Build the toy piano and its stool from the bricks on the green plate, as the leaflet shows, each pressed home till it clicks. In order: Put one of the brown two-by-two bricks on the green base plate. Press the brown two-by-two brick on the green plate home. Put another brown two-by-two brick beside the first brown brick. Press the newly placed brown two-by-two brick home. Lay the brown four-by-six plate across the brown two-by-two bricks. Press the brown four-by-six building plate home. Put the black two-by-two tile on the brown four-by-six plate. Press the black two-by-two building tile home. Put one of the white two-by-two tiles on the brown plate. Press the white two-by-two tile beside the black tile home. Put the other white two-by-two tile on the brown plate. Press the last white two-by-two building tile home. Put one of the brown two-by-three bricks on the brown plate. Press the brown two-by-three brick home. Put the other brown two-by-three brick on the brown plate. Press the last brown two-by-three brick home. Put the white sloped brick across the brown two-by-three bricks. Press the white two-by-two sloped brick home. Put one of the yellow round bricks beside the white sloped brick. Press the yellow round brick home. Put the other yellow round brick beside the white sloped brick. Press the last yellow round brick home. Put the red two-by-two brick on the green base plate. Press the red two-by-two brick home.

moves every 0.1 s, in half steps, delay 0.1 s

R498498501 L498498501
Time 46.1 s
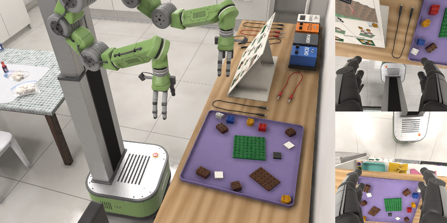C539 R478711525500600500524500597126t518426647i518574647m482574647r482426647e412670558 L546711590500600500476500403126t518574647i518426647m482426647r482574647e481664628

hold
Re505512497 Le502496499
hold
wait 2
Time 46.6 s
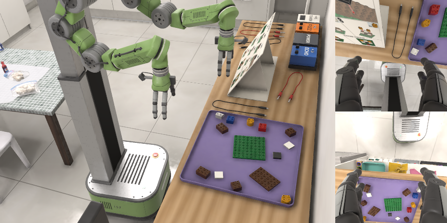C539 R478711525500600500524500597126t518426647i518574647m482574647r482426647e412671558 L546711590500600500476500403126t518574647i518426647m482426647r482574647e481664628

B500500501
B500498506
B500496514
B500493523
B501491531
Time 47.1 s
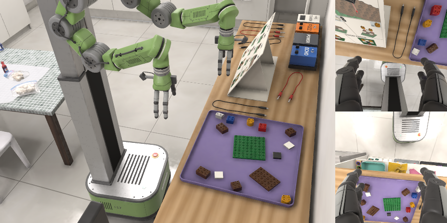C539 R480711526500600500522500598126t518426647i518574647m482574647r482426647e413671557 L547711592500600500478500402126t518574647i518426647m482426647r482574647e480663628

B501488539
B501486546
B501484553
B502482560
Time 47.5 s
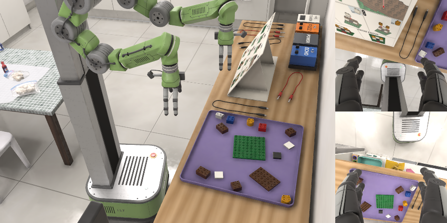C539 R488711531500600500511500599126t518426647i518574647m482574647r482426647e419671554 L547711603500600500489500401126t518574647i518426647m482426647r482574647e477663632

B502481566
B502480571
B502478575
B503477577
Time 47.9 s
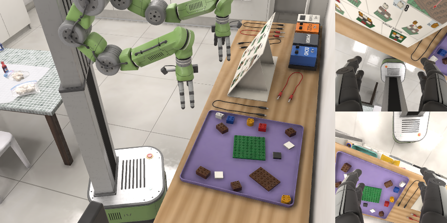C539 R502711541500600500491500600126t518426647i518574647m482574647r482426647e429671550 L545711624500600500509500400126t518574647i518426647m482426647r482574647e471663638

B503476580
B503476582
R498500500 B502476582
B503477581
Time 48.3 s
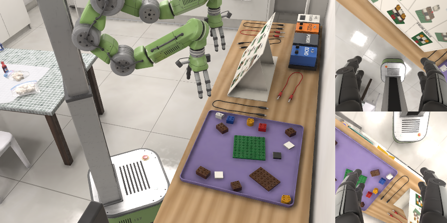C539 R515711556500600500467500594126t518426647i518574647m482574647r482426647e442671548 L537711647500600500533500406126t518574647i518426647m482426647r482574647e462663644

B503477580
B503477578
B502478575
B502480570
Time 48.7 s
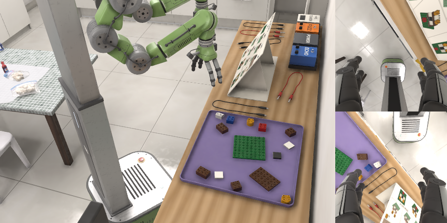C539 R524711575500600500445500584126t518426647i518574647m482574647r482426647e455671549 L524711669500600500555500416126t518574647i518426647m482426647r482574647e451663647

B501481564
B501482559
B501484553
B502487546
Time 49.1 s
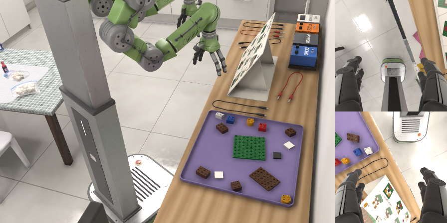C539 R528711591499600500430500571126t518426647i518574647m482574647r482426647e466671552 L509711683500600500570500429126t518574647i518426647m482426647r482574647e442663647

B501489538
B501491530
B500494522
B500496513
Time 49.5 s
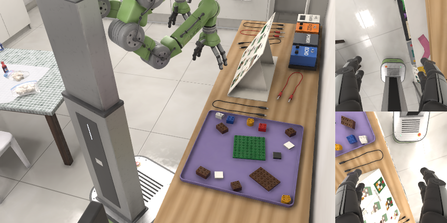C539 R529711602499600500422500562126t518426647i518574647m482574647r482426647e472671555 L499711690500600500578500438126t518574647i518426647m482426647r482574647e437663647

hold
hold
hold
hold
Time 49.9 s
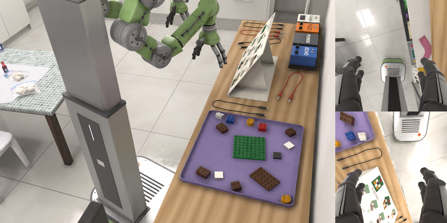C539 R529711603500600500420500560126t518426647i518574647m482574647r482426647e473671556 L497711691500600500580500440126t518574647i518426647m482426647r482574647e436664646

hold
hold
hold
hold
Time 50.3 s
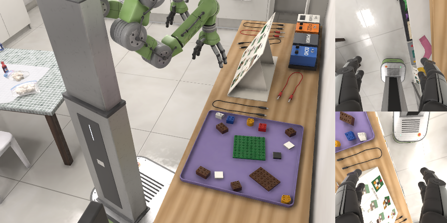C539 R529711603500600500420500560126t518426647i518574647m482574647r482426647e473671556 L497711691500600500580500440126t518574647i518426647m482426647r482574647e436663646

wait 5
R498500499
R498508499e502510501 L498508499e502508501
R498522499e502524501 L498524499e502524501
R498538499e502538501 L497538498e500538500
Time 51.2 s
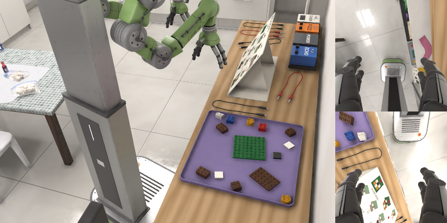C539 R529713603500600500420500560126t518426647i518574647m482574647r482426647e473672556 L497713691500600500580500440126t518574647i518426647m482426647r482574647e436664646

R498548499e500548500 L498548499e500544500
R498550499e500550500 L498550499e500546500
R497548501e500548500 L498548499e500546500
R496544500e502546501 L498544499e502546501
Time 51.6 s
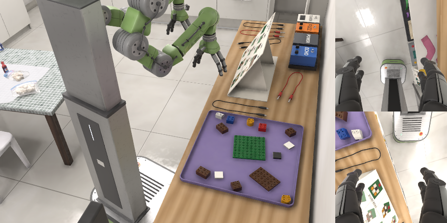C539 R529724603500600500420500560126t518426647i518574647m482574647r482426647e473682556 L497724691500600500580500440126t518574647i518426647m482426647r482574647e436673646

R497542498e502546501 L497542498e502546501
R498542499e502544501 L498542499e502544501
R498538499e503540502 L498538499e502540501
R498528499e503534502 L498528499e502536501
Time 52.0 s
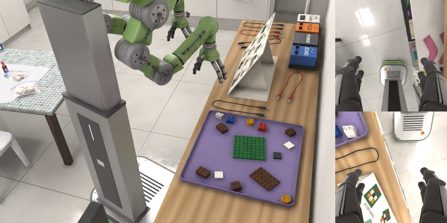C539 R529733603500600500420500560126t518426647i518574647m482574647r482426647e473692556 L497734691500600500580500440126t518574647i518426647m482426647r482574647e436684646

R498514499 L497512501e502524501
Le503508502
hold
hold
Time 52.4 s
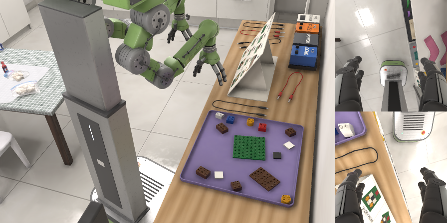C539 R529736603500600500420500560126t518426647i518574647m482574647r482426647e473697556 L497736692500600500580500440126t518574647i518426647m482426647r482574647e436689646

hold
R508498486500504500500t500502500i500499500m500499500r500501500
R520496470500508500500t500507500i500493500m500493500r500507500e499486497 L498500499e502502501
R540494445500516500500t500512500i500488500m500488500r500512500e498488499 Le500496500
R556492422500522500500t500511500i500489500m500489500r500511500
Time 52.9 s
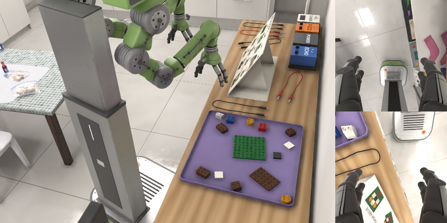C539 R531736600499600500422499563126t518429647i518572647m482572647r482428647e473695555 L497736692500600500580500440126t518574647i518426647m482426647r482574647e436689647

R566494406498526499500t500509499i500490499m500490499r500510499
R565494399498528499500t500506500i500489500m500489500r500511500
R562496393498528499500t500505500i500490500m500490500r500510500
R559498391499528497500t500505500i500495500m500495500r500505500
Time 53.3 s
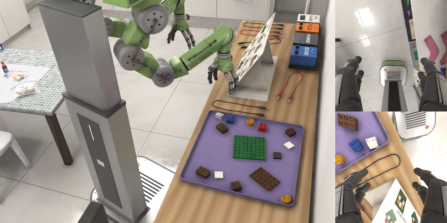C539 R545735581499600501435499576099t518442646i518557647m482557647r482443647e476694556 L497736691500600500580500440126t518574647i518426647m482426647r482574647e436688646

R555498389499528497500t500506500i500497500m500497500r500503500
R555500386498530499500t500499500i500495500m500495500r500505500
R550502385497530498500t500498500i500499500m500499500r500501500
R546504385497528498500t500502500
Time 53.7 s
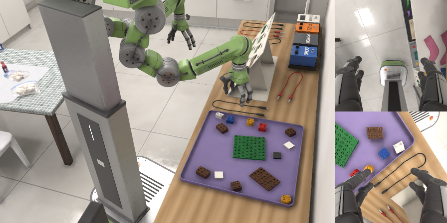C539 R557735558499600501453498588088t518447647i518551647m482551647r482449647e484693555 L497736691500600500580500440126t518574647i518426647m482426647r482574647e436688646

R542504383498528499500t500505500i500496500m500496500r500504500
R541506382498528499500t500504500i500501500m500501500r500499500
R539506381498528499500e553490462 Le502500501
R536506382497528498500e554490458
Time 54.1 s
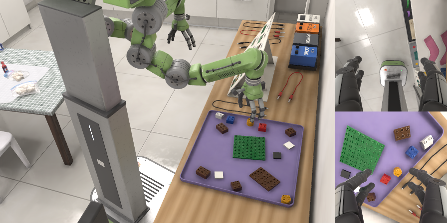C539 R567736533499600501472499596083t518449647i518548647m482548647r482452647e495693549 L497736691500600500580500440126t518574647i518426647m482426647r482574647e436688646

R533508387497528498500e551490454
R530506396497526498500
R523502423498518499500
R513502452498510499500
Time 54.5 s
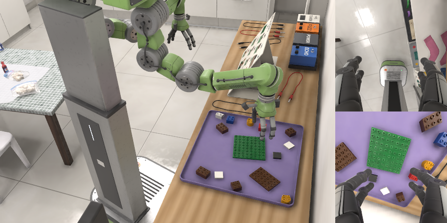C539 R575738508499600501492499600085t518449647i518550647m482550647r482450647e506690539 L497736691500600500580500440126t518574647i518426647m482426647r482574647e436689647

R504500477
R499498495498502499500
hold
R497498501
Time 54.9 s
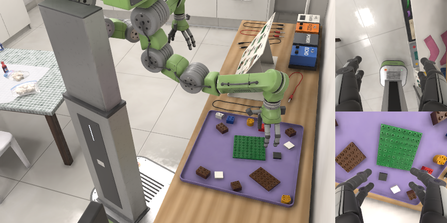C539 R577739502499600500497500600085t518449647i518550647m482550647r482450647e509689535 L497736691500600500580500440126t518574647i518426647m482426647r482574647e436689647

hold
hold
hold
hold
hold
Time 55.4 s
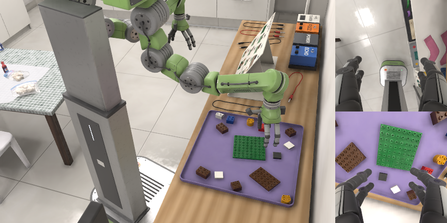C539 R577739502500600500497500600085t518449647i518550647m482550647r482450647e509689536 L497736691500600500580500440126t518574647i518426647m482426647r482574647e436689647

hold
R497496501
R496496500
hold
R497498501
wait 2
R506500506500496500500t500505500i500495500m500495500r500505500
